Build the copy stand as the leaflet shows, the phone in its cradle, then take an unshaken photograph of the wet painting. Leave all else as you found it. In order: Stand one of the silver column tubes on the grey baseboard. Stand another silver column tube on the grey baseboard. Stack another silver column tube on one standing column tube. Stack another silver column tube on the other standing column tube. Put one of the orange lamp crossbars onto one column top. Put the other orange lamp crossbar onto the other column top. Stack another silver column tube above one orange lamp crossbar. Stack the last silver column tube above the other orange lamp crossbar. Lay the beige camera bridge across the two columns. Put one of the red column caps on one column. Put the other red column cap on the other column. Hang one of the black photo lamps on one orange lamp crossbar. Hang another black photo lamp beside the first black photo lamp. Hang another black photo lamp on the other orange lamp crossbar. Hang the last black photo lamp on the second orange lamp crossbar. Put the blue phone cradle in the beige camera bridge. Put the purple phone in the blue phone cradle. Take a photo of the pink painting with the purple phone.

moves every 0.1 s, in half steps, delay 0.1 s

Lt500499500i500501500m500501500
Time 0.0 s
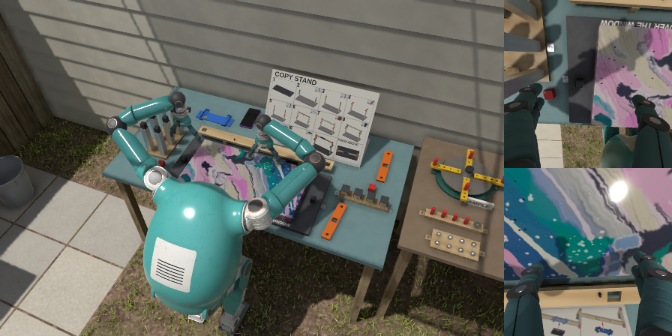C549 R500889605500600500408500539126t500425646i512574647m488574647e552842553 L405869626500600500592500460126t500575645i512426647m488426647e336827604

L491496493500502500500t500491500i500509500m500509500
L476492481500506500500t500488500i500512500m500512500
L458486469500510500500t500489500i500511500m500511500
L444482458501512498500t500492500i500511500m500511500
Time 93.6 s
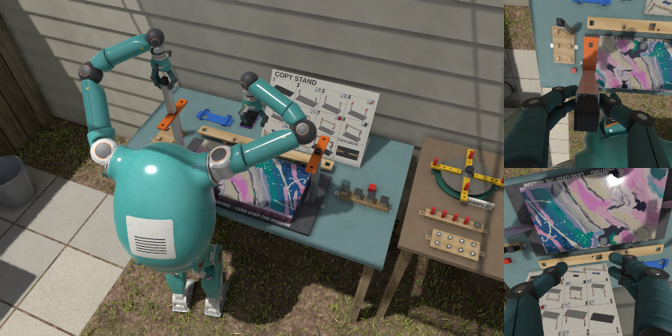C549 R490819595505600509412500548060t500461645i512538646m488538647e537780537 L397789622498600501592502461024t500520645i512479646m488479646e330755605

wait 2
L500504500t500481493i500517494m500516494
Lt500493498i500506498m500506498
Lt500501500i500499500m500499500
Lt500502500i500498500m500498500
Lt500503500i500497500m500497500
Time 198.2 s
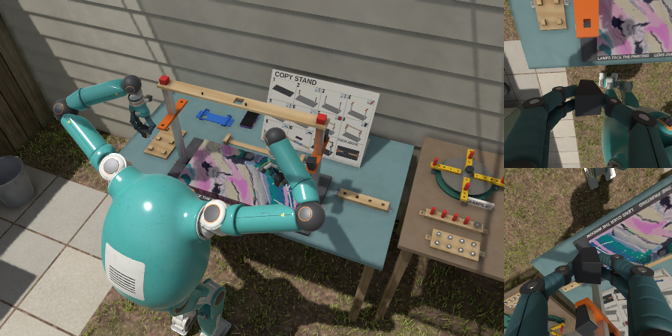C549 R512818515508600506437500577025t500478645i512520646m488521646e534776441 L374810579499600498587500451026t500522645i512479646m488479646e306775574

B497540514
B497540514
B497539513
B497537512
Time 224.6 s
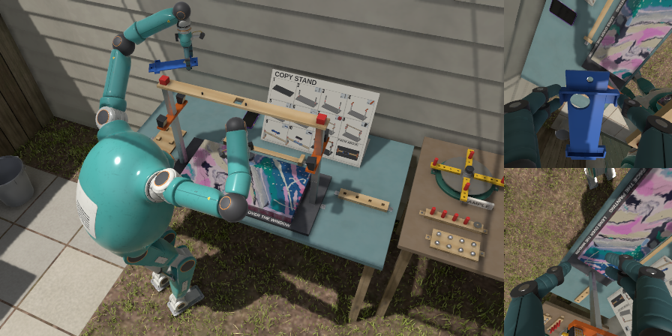C549 R482818527510599504469500595050t500466645i512533647m488533647e475777452 L421779655496600500506500400080t500551645i512453646m488454646e354754652

L573450446500538500500e575458427
L569456450500532497500e571464426
L555466459500526497500e556472435
L538478474501518498500e539484450
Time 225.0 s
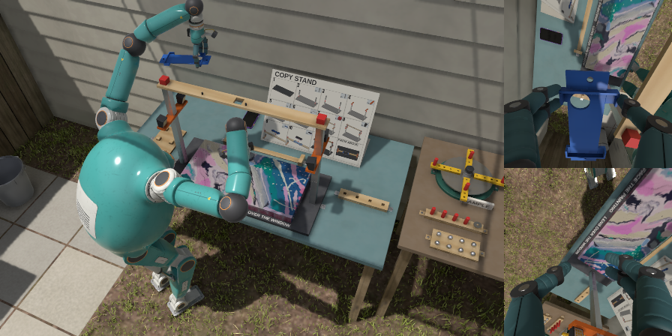C549 R482818527510599504469499595050t500466645i512533647m488533647e475777452 L436769644497600500480500402080t500551645i512453646m488454646e371745637

L520488488e522494472
Le506498489
L499500502500500500500
hold
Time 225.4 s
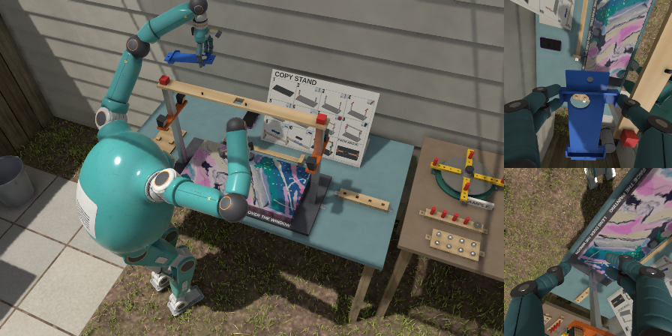C549 R482818527509599504469499595050t500466645i512533647m488533647e475777452 L440767642497600501475500403080t500551645i512453646m488454646e376743630

hold
B498497497
B495491492
B492484486
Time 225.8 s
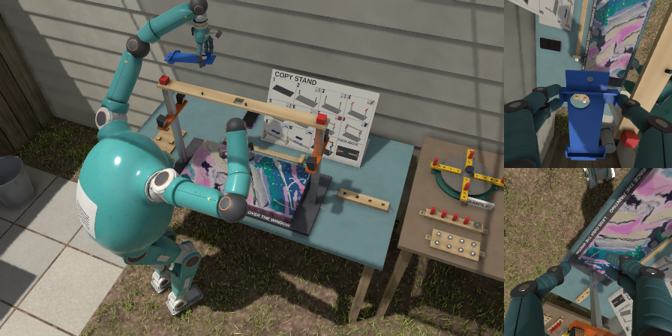C549 R482818526510599503470500595050t500466645i512533647m488533647e475777451 L440767641498600501474500403080t500551645i512453646m488454646e376743629

B489478480
B486473475
B484470472
B483467470
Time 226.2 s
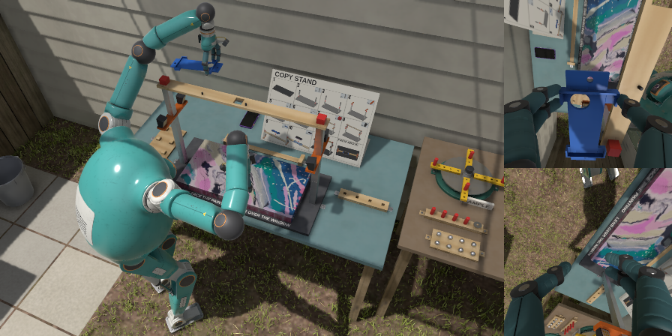C549 R483818510510599503475500597050t500466645i512533647m488533647e472777435 L448767627498600501469500405080t500551645i512453646m488454646e384743619

B482466468
B482465468
B482466469
B483469471
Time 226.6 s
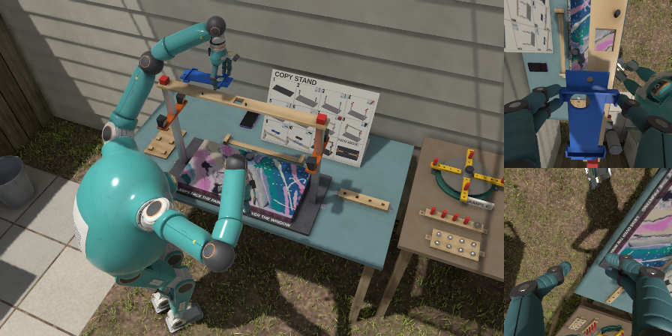C549 R483818479510599502485499599050t500466645i512533647m488533647e465777410 L460767599498600501459500409080t500551645i512453646m488454646e394743601

B485473474
B488477478
B491482483
B494488489
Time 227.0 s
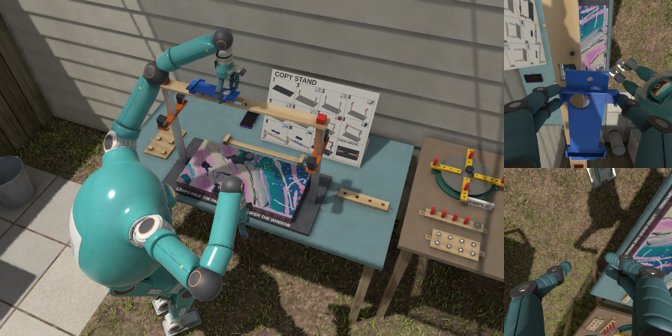C549 R481818458510599502492499600050t500466645i512533647m488533647e457777388 L467766579498600502453500412080t500551645i512453646m488454646e402743584

B497494495
hold
hold
hold
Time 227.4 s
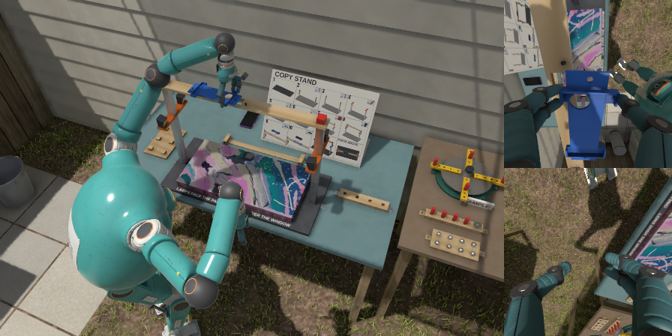C549 R480818454510599501494499600050t500466645i512533647m488533647e455777383 L468767576498600502451500413080t500551645i512453646m488454646e404743580

hold
hold
hold
hold
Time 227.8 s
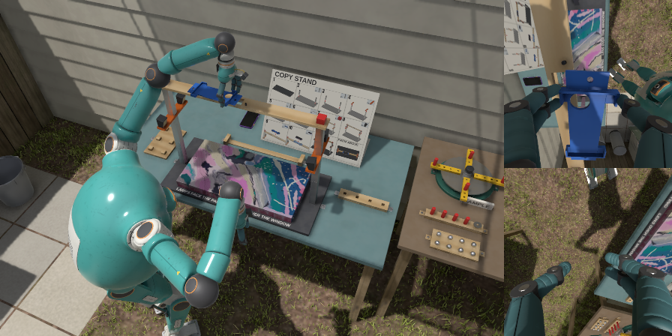C549 R480818454510599501494499600050t500466645i512533647m488533647e455777383 L468767576498600502451500413080t500551645i512453646m488454646e404743580

L505516494498494499500
L510532487497486498500
L514534485498486496500
L516524490500488497500
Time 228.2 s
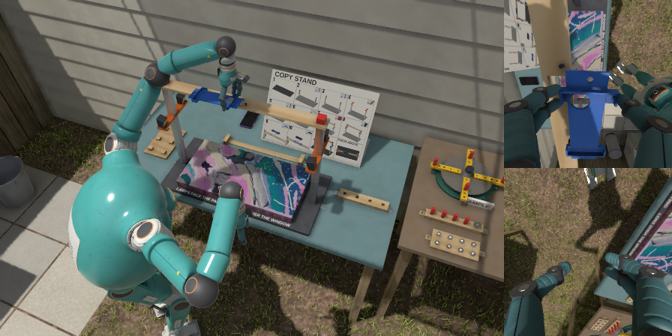C549 R480818454510599501494499600050t500466645i512533647m488533647e455777383 L470771574499600500457500410080t500551645i512453646m488454646e403743582

L511512493
L504504498
hold
hold
hold
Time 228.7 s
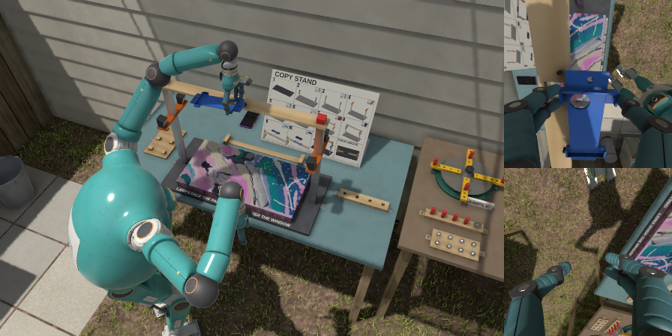C549 R480818454510599501494499600050t500466645i512533647m488533647e455777383 L471773573500600500460500408080t500551645i512453646m488454646e403744582

hold
L497488478500504503500
L494478452502510504500
L492472425505516507500
L491472411504518508500
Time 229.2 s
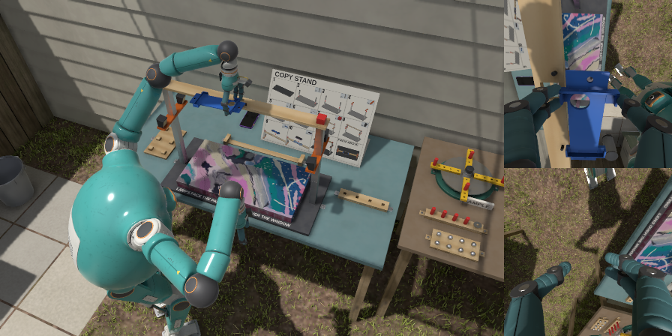C549 R480818454510599501494500600050t500466645i512533647m488533647e455777383 L471771568499600501457500409080t500551645i512453646m488454646e404743579

L493480415504518508500
L495490425503516505500e511490447
L496500418502518504500e504492450
L497506404500522503500e507496449
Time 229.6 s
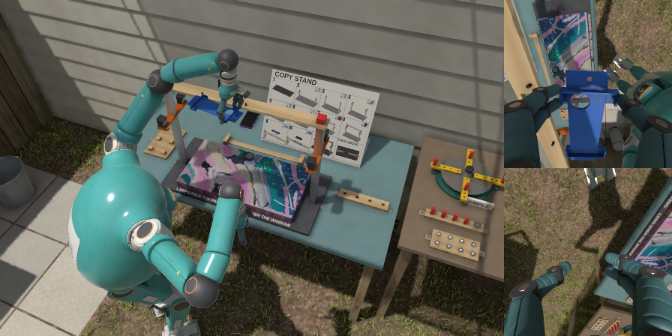C549 R480818454510599501494499600050t500466645i512533647m488533647e455777383 L469767551494600504446500416080t500551645i512453646m488454646e408741568

L494516394502526501500e510498452
L491518391500528500500e507498452
L490520396500526500500e507500452
L488518405500524500500e506500454
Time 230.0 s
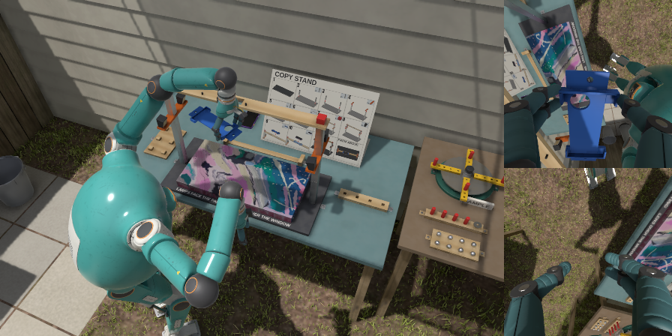C549 R480818454510599501494500600050t500466645i512533647m488533647e455777383 L468770529494600506432500427080t500551645i512453646m488454646e410740557

L489514423498520499500e504500462
L492512448499514502500
L497506475
hold
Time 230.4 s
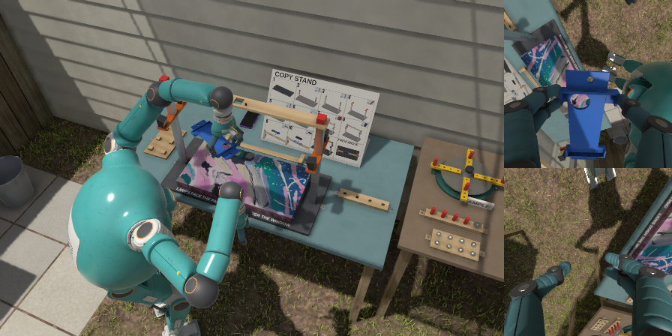C549 R480818454510599501494500600050t500466645i512533647m488533647e455777383 L466773513495600507422501437080t500551645i512453646m488454646e411741548

L500500500498500499500
hold
hold
L500492500
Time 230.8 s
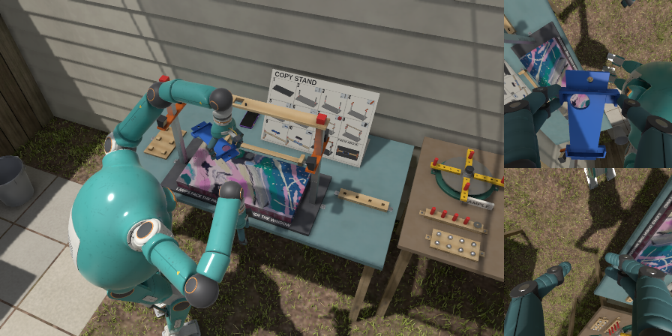C549 R480818454510599501494499600050t500466645i512533647m488533647e455777383 L466773511496600506421500438080t500551645i512453646m488454646e411741548

L500486500
hold
hold
hold
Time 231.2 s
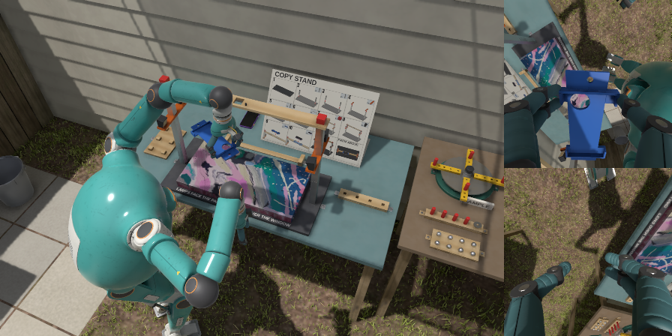C549 R480818454510599501494499600050t500466645i512533647m488533647e455777383 L466772511496600506421500438080t500551645i512453646m488454646e411741547

B502500504
B506499514
B513499528
L503500502 B520499543
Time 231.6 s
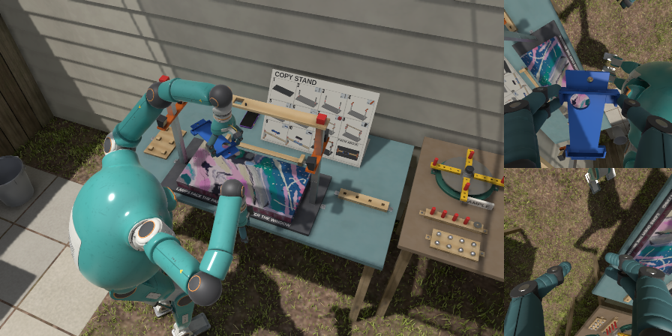C549 R482818457510599502491499600050t500466645i512533647m488533647e458777385 L466771514496600506423500436080t500551645i512453646m488454646e411741548

B526498556
B530498566
B533498571
B534498573
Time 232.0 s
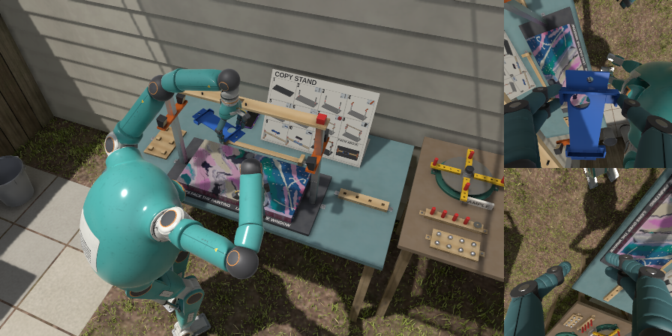C549 R497818482510599503474499597050t500466645i512533647m488533647e482777404 L471771535494600505435500424080t500551645i512453646m488454646e411741558

B533498572
B531498568
L498500499502500501500 B527498560
B522499549
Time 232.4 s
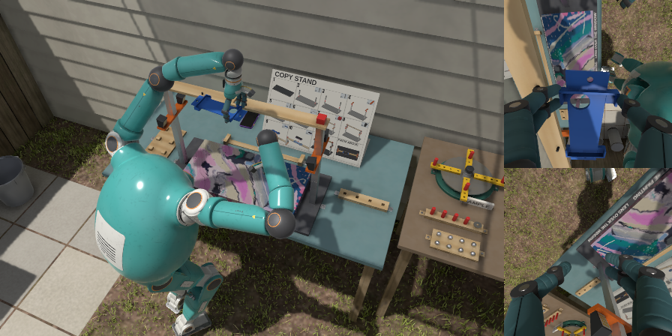C549 R509818515509600505454500589050t500466645i512533647m488533647e511777436 L472772562493600503452500412080t500551645i512453646m488454646e408741571

B516499535
B510499521
L497498498
hold
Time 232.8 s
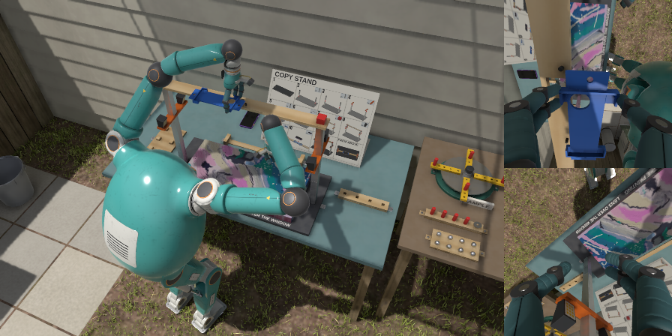C549 R511818530508600506447500585050t500466645i512533647m488533647e523777455 L471772573493600503461500408080t500551645i512453646m488454646e406741578

hold
hold
hold
L506508502
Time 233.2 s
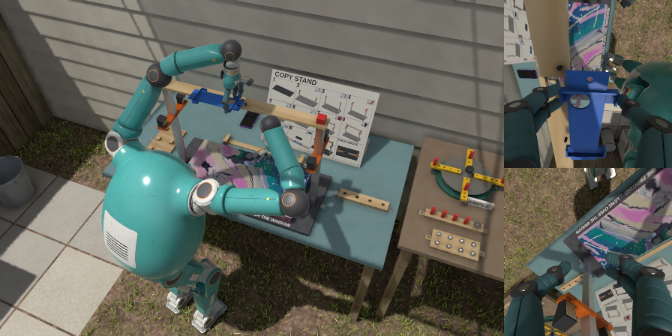C549 R511818529508599506446499584050t500466645i512533647m488533647e523777455 L471771573493600503461500408080t500551645i512453646m488454646e406741578

L507514501
L504510501
L502502501
hold
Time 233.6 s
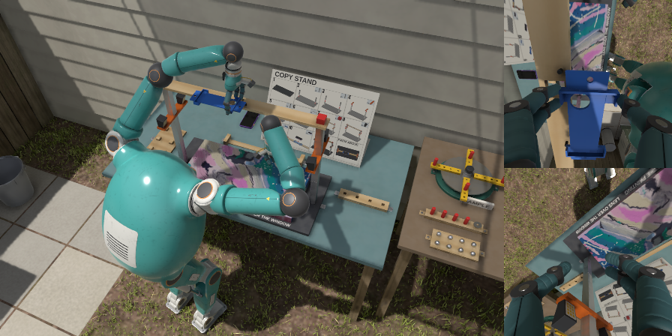C549 R511818529508599506446499584050t500466645i512533647m488533647e523777455 L472773573493600503461500408080t500551645i512453646m488454646e406741578

hold
hold
L509502517500502500500
L519504538
L525506550
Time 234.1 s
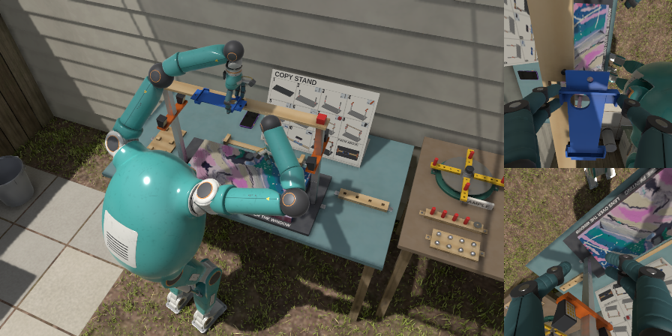C549 R511818529508599506446499584050t500466645i512533647m488533647e523777455 L473774576493600503460500408080t500551645i512453646m488454646e407742579

L524508547499500502500
L517514531
L506520515
L501522506
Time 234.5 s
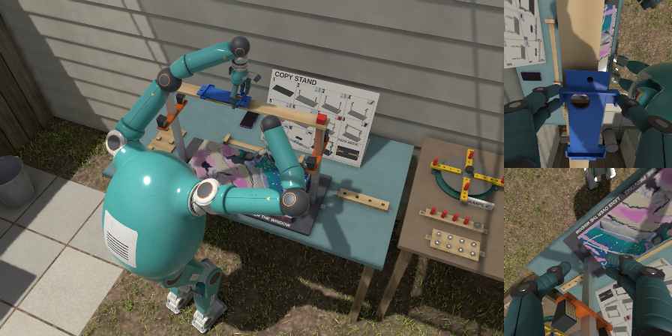C549 R511818529508599506446499584050t500466645i512533647m488533647e523777455 L477776584492600502460499408080t500551645i512453646m488454646e413748579

L500520503
L501512498
L501504498
hold
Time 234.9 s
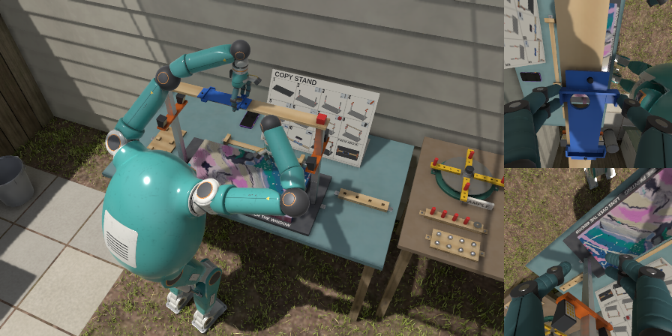C549 R511818530508599506446499584050t500466645i512533647m488533647e523777455 L477780584492600503460499408080t500551645i512453646m488454646e412748582

hold
L498502499
L498502499502498501500
L500502500
L500502500500502500500
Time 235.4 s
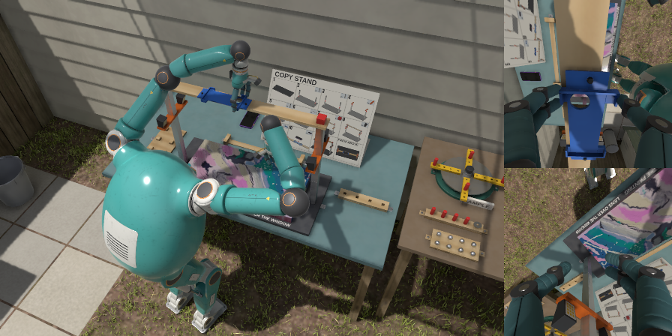C549 R511818530508599506446499584050t500466645i512533647m488533647e523777455 L477780584492600503461500408080t500551645i512453646m488454646e412748582

L500502500500506500500
hold
L502502501
hold
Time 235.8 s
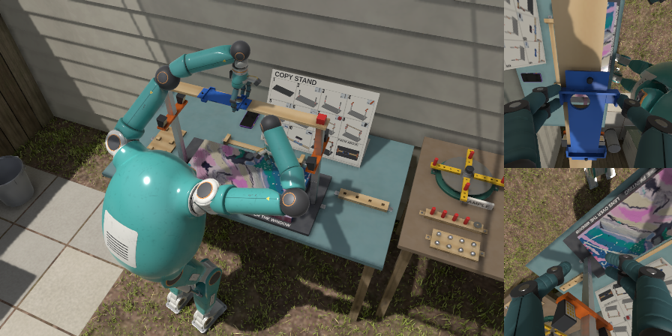C549 R511818529508599506446499584050t500466645i512533647m488533647e523777455 L477780584492600503459500409080t500551645i512453646m488454646e412748582

L500502500500498500500
hold
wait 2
Rt500491500i500508500m500508500 Lt500487500i500510500m500510499
Rt500483500i500517500m500516500 Lt500500501i500500501m500500501
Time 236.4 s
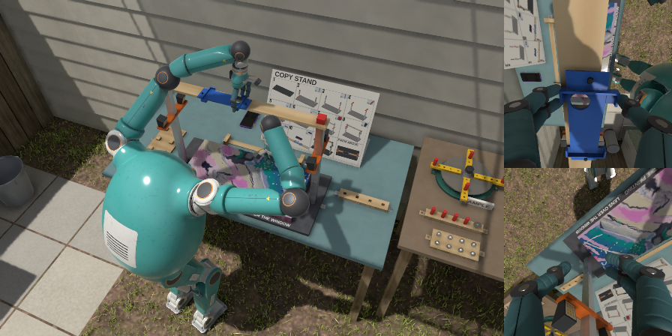C549 R511818529508599506446499584050t500466645i512533647m488533647e523777455 L477780584492600503459500409080t500551645i512454646m488454646e412748582

Rt500478500i500522500m500522500 Lt500501500i500498500m500498500
Lt500502500i500497500m500497500
Lt500503500i500497500m500497500
L500502500t500507500i500492500m500493500
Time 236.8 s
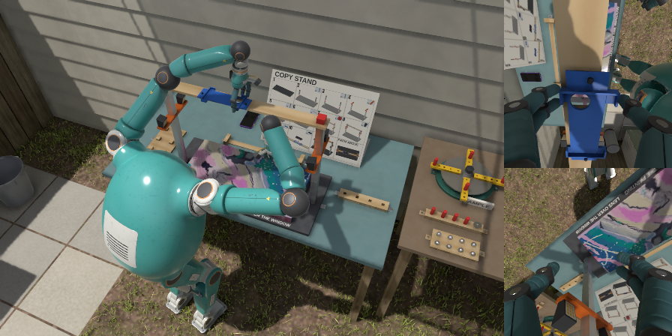C549 R511818529508599506446499584089t500446646i512552647m488553647e523777455 L477780584492600503459500409085t500553645i512451647m488451647e412748582

Lt500509500i500489500m500489500
Lt500506500i500491500
hold
hold
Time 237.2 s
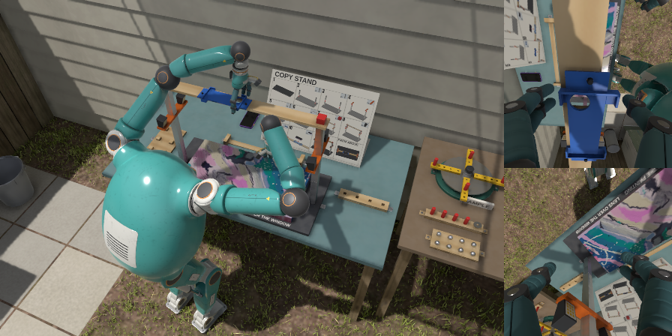C549 R511818529508599506446499584095t500443646i512556647m488556647e523777455 L477781584492600503459500409102t500561645i512442647m488442647e412748583

hold
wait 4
R500498500
R488500503500502500500 L498488499500498500500
R468502508500504500500 L492470497500494500500
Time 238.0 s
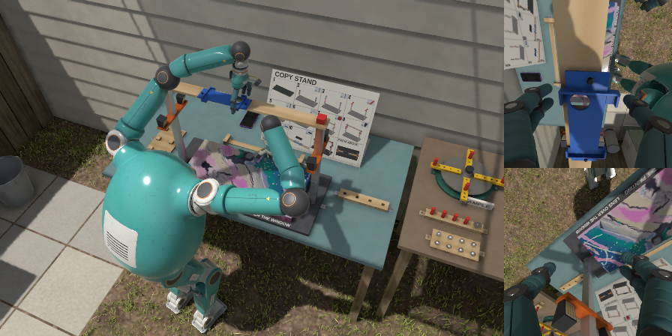C549 R511818529508599506446499584095t500443646i512556647m488556647e523777455 L477781584492600503459500409104t500562645i512440647m488440647e412748583

R442504516499508502500 L475458493498480499500
R419504523498510503500 L449458488498458496500e444456507
R405510527498508503500 L423462488499442494500e409440522
R399518528496506505500 L405474489499434494500
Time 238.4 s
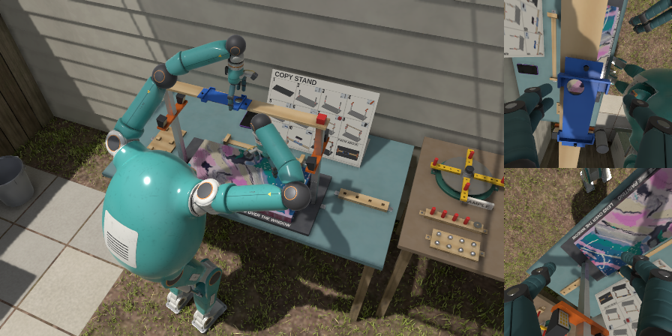C549 R500819532508600505451500587095t500443646i512556647m488556647e524775462 L472773583493600501475500403104t500562645i512440647m488440647e407743582

R401528529497504508500 L398488491499436494500e383462548
R405536530495500509500e499478588 L396502497500438497500e391486562
R411542529494496511500e495482590 L398512501500442497500e398504565
R413546531496492512500 L396518503500444497500e404516564
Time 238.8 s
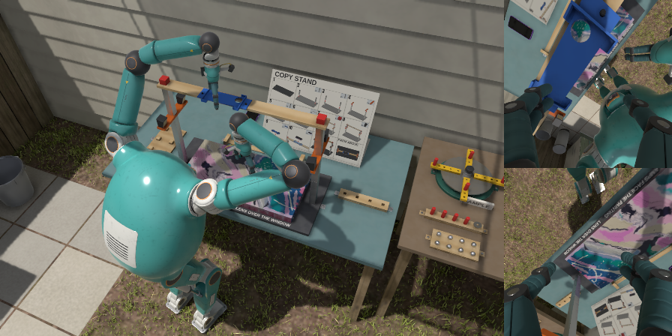C549 R479824538504600502453500588095t500443646i512556647m488556647e525769481 L451770581497600499521500402104t500562645i512440647m488440647e382735592

R415554530496490512500 L397524505500446500500e411526562
R419558528493490512500 L399528505500448500500e416534559
R423564526492490514500 L401534506500448500500e421542555
R425566525492490514500 L403538508500448500500e422548551
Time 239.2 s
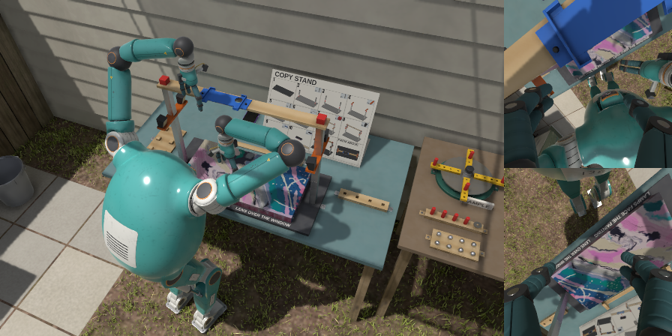C549 R460835544496600497448501585095t500443646i512556647m488556647e523768502 L429775581500600499558500418104t500562645i512440647m488440647e362740605

R425568525495490513500 L404540506503448500500e422550541
R426570523496494512500 L405544504503446500500e421548530
R428570517494498511500 L415544505503446500500e426544520
R430564514495504509500 L430540501503452500500e434534509
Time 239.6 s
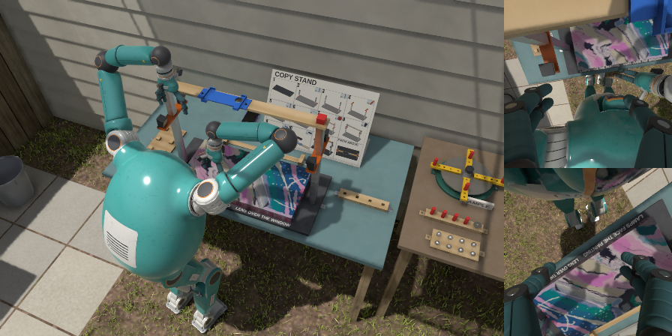C549 R444850549487599491442500582096t500443646i512556647m488556647e517775523 L408784583501600501584500446104t500562645i512440647m488440647e345750614

R451548507498508506500 L447540499503456500500e451530507
R478520503 L458538498503458500500e462526503
L472528496503468500500
L487514497502484501500
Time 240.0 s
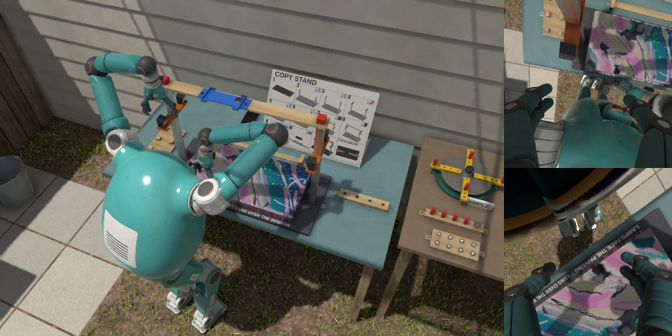C549 R433860551483598489445500583096t500443646i512556647m488556647e511781535 L395792583501600504598500478104t500562645i512440647m488440647e333757615

hold
hold
R521496509496496505500 L494492501
R542490518493492509500 L486484499
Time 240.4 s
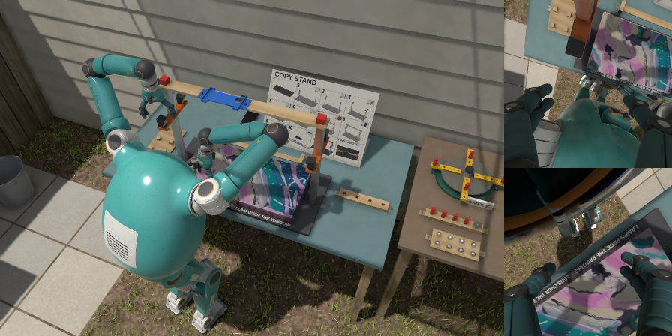C549 R433860551483598489445500584096t500443646i512556647m488556647e511781535 L394794583501600505599500485104t500562645i512440647m488440647e331758615

R556492519489486514500 L485482496503502500500
R564502515488480516500 L488486496
R579514513485474516500 L493492499
R592524516482470516500
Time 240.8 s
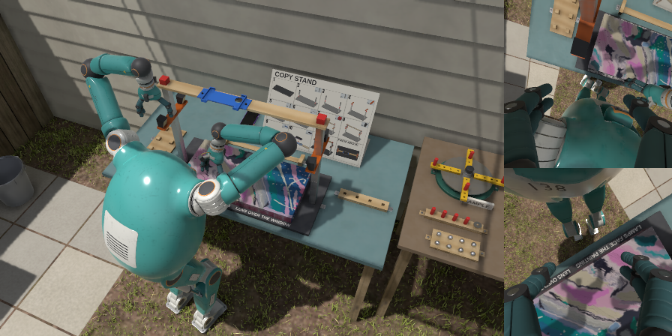C549 R444859554475595480437500578096t500443646i512556647m488556647e520787526 L391791582501600506599500484104t500562645i512440647m488440647e330758614

R596528527482472516500
R595526541486478515500e506536499 L500500500
R589522555490486510500e496524512 Le503502505
R582516564493494505500e489520524
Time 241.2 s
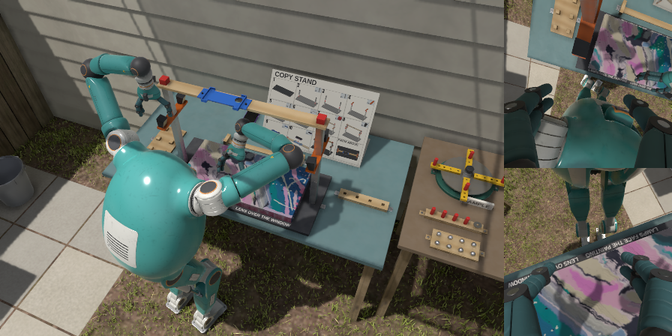C549 R464864560469588463424500565096t500443646i512556647m488556647e524797522 L390790582501600506599500484104t500562645i512440647m488440647e329758614

R576512572495500503500e482520536
R572508577496504502500e478518538
R568502581500508500500e470514548
R567500583501510498500e464514553
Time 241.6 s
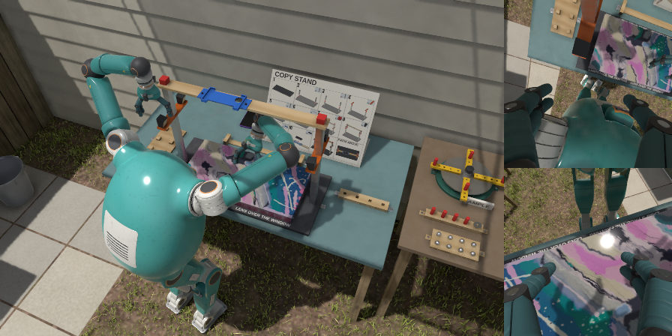C549 R480866575466584459423500564096t500443646i512556647m488556647e521801528 L390790582501600506599500484104t500562645i512440647m488440647e330758615

R561498581501512498500e456516559
R554496578501512498500e446514562
R542496563502508497500
R528496545501506496500
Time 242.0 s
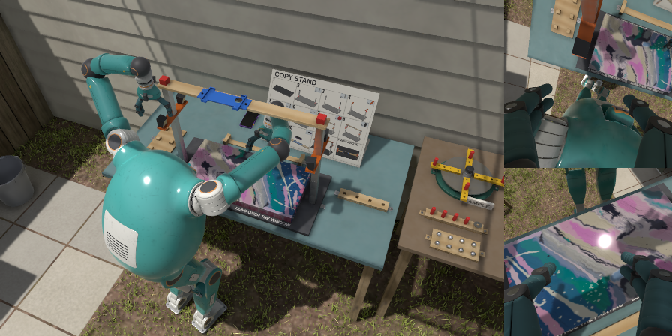C549 R493866592462584462429500570096t500443646i512556647m488556647e512805540 L390790582501600506599500484104t500562645i512440647m488440647e330758615

R514498524
hold
R500500503
hold
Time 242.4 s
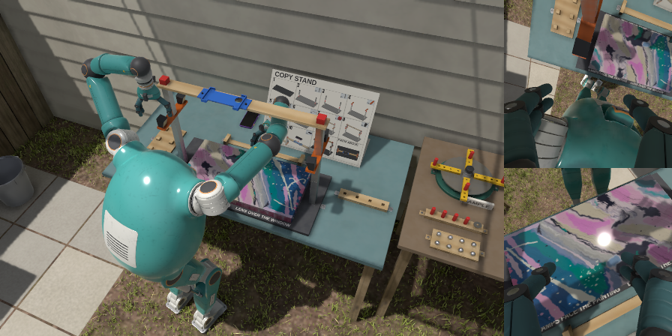C549 R497866598462585463431501572096t500443646i512556647m488556647e505807547 L390790582501600506599500484104t500562645i512440647m488440647e330758615

hold
R500502500
R498516499499500502500e510532497 L503512502e520524520
R498538499498500503500e519576495 L505530504499500502500e545558546
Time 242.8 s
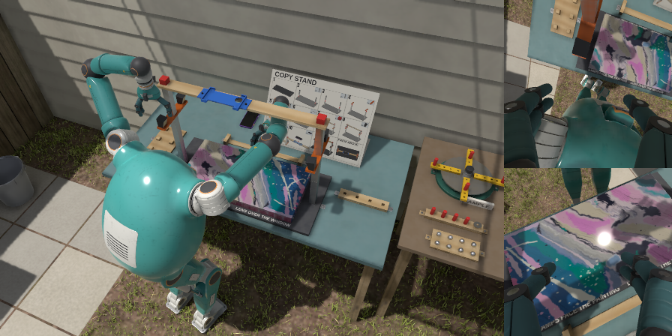C549 R497866598462585463430501572096t500443646i512556647m488556647e505806547 L390790582501600506599500484104t500562645i512440647m488440647e330758615

R500556497e526606493 L503546505498500503500e564584558
R503550500e523598493 L502550501e563586552
R503542500e519574495 L498548499e549574538
R500534500e520554498 L495540496501500498500e528554519
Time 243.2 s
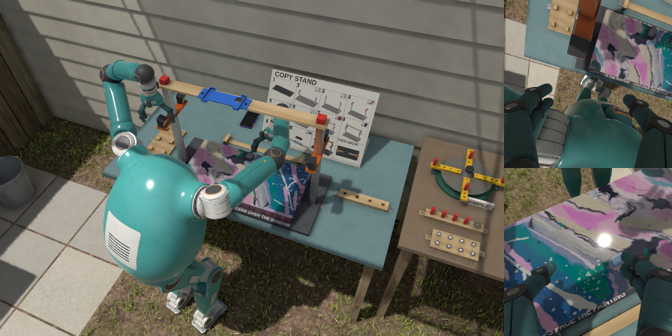C549 R497876598461584462430500572096t500443646i512556647m488556647e509825546 L391799583500600505599501484104t500562645i512440647m488440647e341773625

R499522502501500498500e520540498 L497528495e517540508
R502508501e515524497 L498514496501500498500e510522500
R502496501 L500502497
L498498499
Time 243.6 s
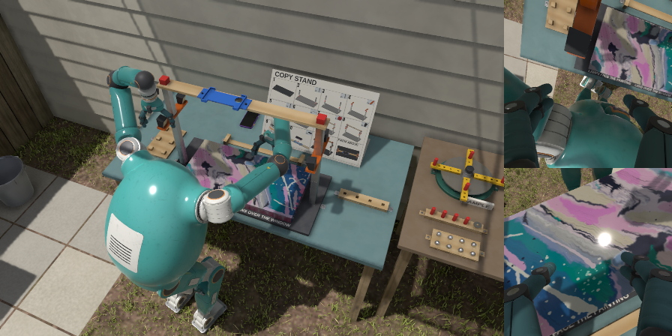C549 R498881598462585463431501572096t500443646i512556647m488556647e513835545 L391806582501600506599500484104t500562645i512440647m488440647e346782628

hold
R500504500500500500500
hold
R500502500 B501501504
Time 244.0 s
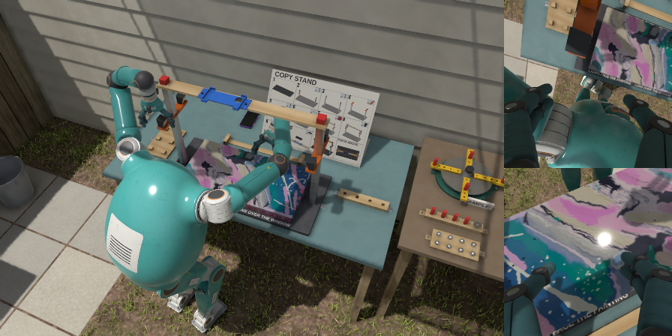C549 R497881598462585463430500572096t500443646i512556647m488556647e513834545 L390806582501600506599500484104t500562645i512440647m488440647e346782627

B503502513
B506504525
B509506537
B511508548
